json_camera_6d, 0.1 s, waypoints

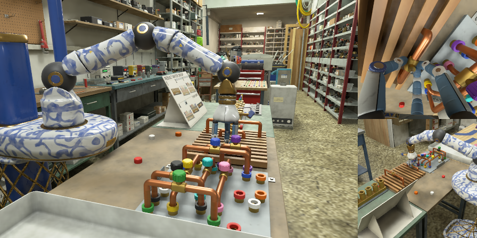R 156 97 854, -3 99 12, -31 10 -95, 14, tips 0 -32 147, 5 2 147, -6 3 146. Base. Camera 338, -1 -97 -24
{"arm": {"position": [0.156, 0.097, 0.854], "rotation": [0.951, 0.065, -0.303, -0.308, 0.103, -0.946], "gripper": 0.014, "thumb": [0.000, -0.032, 0.147], "index": [0.005, 0.002, 0.147], "middle": [-0.006, 0.003, 0.146]}, "base": [0.000, 0.000, 0.000]}

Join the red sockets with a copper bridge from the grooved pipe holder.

{"arm": {"position": [0.157, 0.098, 0.853], "rotation": [0.952, 0.067, -0.299, -0.305, 0.100, -0.947], "gripper": 0.020, "thumb": [0.000, -0.009, 0.138], "index": [-0.021, -0.012, 0.125], "middle": [0.017, -0.010, 0.126]}, "base": [0.000, 0.000, 0.000]}
